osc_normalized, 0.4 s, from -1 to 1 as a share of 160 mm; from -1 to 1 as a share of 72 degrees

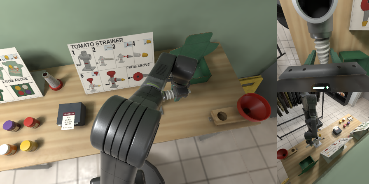R 468 -340 146, -1 -1 -100, 100 1 -1, 48. Base. Camera 184 -136 844, 42 -4 -90, -16 -99 -3

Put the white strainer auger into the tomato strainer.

[0.001, 0.022, -0.006, -0.001, -0.001, 0.000, 0.42, 0.000, 0.000, 0.000]
